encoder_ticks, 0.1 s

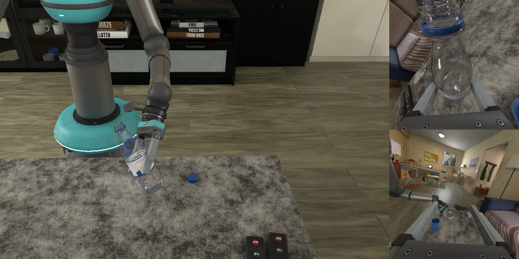R joints 15 28 0 109 109 -78 115, 382 -60 849, 12 99 -7, 99 -11 13, 80. L joints -4 19 11 87 -135 40 -71, 465 310 529, 77 -13 -63, -51 -71 -48, 62. Torso joints 49. Camera 1118 526 1134, -82 -8 -57, -11 99 1
2215,2363,2046,3284,3291,1164,3361,80,2007,2263,2169,3033,508,2506,1237,62,49

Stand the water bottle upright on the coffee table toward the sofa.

2215,2363,2046,3284,3291,1164,3360,80,2043,2246,2177,3014,514,2562,1307,57,49
